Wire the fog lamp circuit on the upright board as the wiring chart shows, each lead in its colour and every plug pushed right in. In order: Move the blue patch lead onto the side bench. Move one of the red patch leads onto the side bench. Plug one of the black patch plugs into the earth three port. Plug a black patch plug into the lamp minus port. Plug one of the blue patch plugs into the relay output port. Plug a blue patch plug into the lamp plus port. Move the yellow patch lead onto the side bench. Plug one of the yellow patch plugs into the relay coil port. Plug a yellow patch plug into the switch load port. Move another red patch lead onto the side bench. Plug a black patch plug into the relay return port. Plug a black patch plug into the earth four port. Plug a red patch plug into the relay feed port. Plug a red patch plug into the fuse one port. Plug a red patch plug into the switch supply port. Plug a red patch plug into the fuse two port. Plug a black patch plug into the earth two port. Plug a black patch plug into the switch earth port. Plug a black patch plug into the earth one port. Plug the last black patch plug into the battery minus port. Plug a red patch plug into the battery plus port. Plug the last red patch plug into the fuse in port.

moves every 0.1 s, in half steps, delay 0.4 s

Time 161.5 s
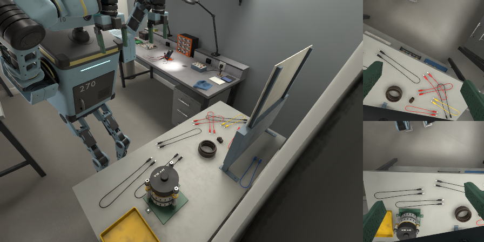C541 R439565435500600501552499586110e398533375 L480570492500600499551501586110e453533563

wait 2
L499500498498500501500
L498500494494498502500
L495502491489496504500
L494502487485496505500e494506513
L492500484481496506500e491504511
L489498479479494507500e492508515
L488496477474490511500e494512519
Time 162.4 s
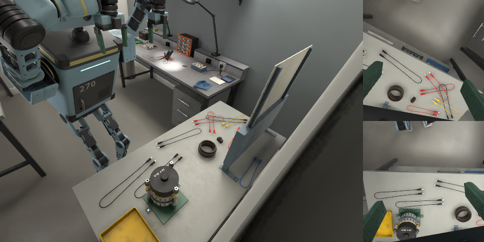C541 R439565435500600501552499586110e398533375 L480570491499600496550504586110e454533563

L488492472470490512500e493514522
L487486468467488513500e494516525
L486482465463486517500e494520527
L488476464458486519500e493524530
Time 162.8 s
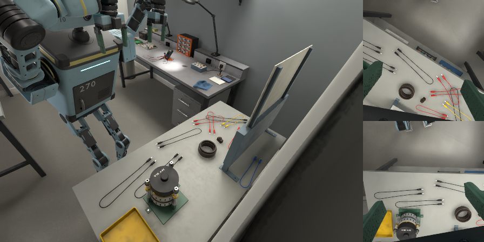C541 R439565435500600501552499586110e398533375 L478570487494598481546519587110e452534566

L490468463455484522500e491528530
L492458463453480522500e493528530
L494450464451478525500e494530532
L500440468449478530500e496534531
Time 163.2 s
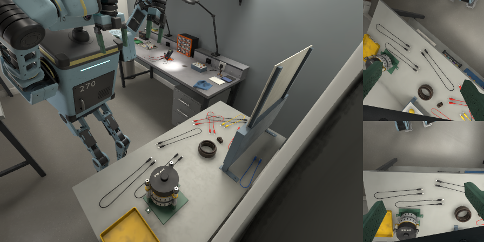C541 R439565435500600501552499586110e398533375 L475566480487589456534546582110e451538571

L508434474448476532500e498538530
L514428480447474537500e498540530
L521422489444474540500e500542530
L533420497443474545500e501544527
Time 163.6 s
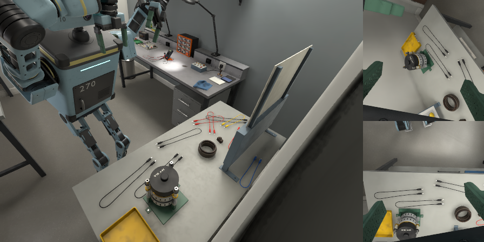C541 R439564435500600501552499586110e398533375 L474556472482564425511577563110e449544578

L543422509446472548500e504546524
L554428517448472551500e506548523
L562436528447472556500e509550520
L572450533451474561500e510550518
